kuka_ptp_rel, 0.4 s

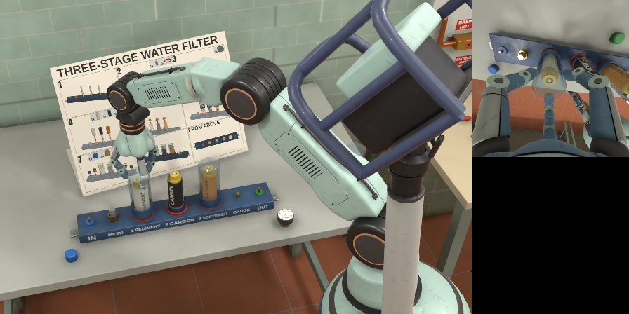R joints 14 40 70 2 63 154, 586 -145 166, 0 0 -100, -98 -20 0, 48, tips 0 -33 147, 26 15 146, -31 14 146. Torso joints 290. Base. Camera -3 930 1266, 23 -72 -65, -95 -30 1

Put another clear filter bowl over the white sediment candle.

PTP_REL {A1 0.04, A2 -0.15, A3 0.34, A4 0.09, A5 -0.39, A6 12.51}
GRIP(33.4)
